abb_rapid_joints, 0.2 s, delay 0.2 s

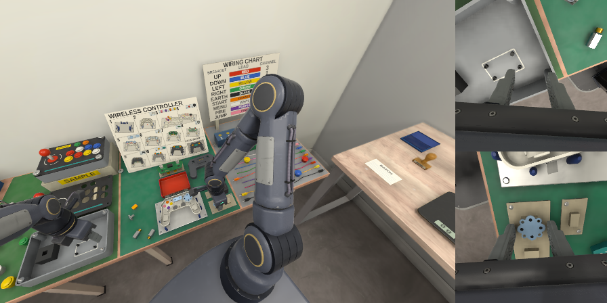R joints 12 33 11 132 -64 29 -20, 324 -208 824, 0 0 -100, 97 -23 0, 44. L joints -2 33 -5 105 -25 44 -29, 454 231 890, 0 0 -100, -71 -71 0, 45. Torso joints 517. Base. Camera 36 -47 1529, 53 -40 -75, -60 -80 0
T_ROB_R: MoveAbsJ [12.3,33.2,10.6,132.3,-63.5,29.0,-20.2], vmax, fine, tool0;
T_ROB_R: g_MoveTo 44.4;
T_ROB_L: MoveAbsJ [-2.3,32.8,-5.4,105.1,-24.7,44.1,-29.1], vmax, fine, tool0;
T_ROB_L: g_MoveTo 44.8;
Set_torso [517.0];
Set_base [0.0,0.0,0.0];

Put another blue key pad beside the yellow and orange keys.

T_ROB_R: MoveAbsJ [12.5,32.3,11.4,132.3,-62.2,29.7,-21.2], vmax, fine, tool0;
T_ROB_R: g_MoveTo 36.3;
T_ROB_L: MoveAbsJ [-2.4,32.8,-5.6,105.0,-24.5,44.2,-28.4], vmax, fine, tool0;
